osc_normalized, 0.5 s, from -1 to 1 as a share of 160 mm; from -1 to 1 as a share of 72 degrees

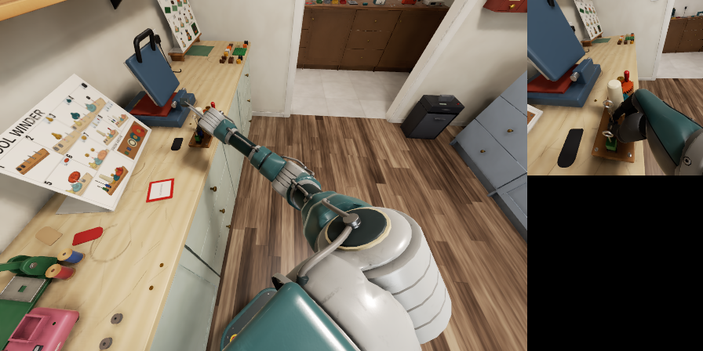R 766 -266 65, 55 38 -75, 57 -82 1, 0, tips 15 41 124, 18 54 126, 7 44 63, -10 41 57, -21 41 52. Base. Camera 109 -53 575, 45 -40 -80, -66 -75 0

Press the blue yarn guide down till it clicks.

[-0.003, -0.003, -0.060, 0.000, 0.000, 0.000, 1.00, 0.018, 0.108, -0.069, 0.025, -0.110, -0.074, -0.001, 0.006, 0.001, -0.005, 0.006, -0.009, 0.000, 0.000, 0.000, 0.000, 0.000, 0.000]
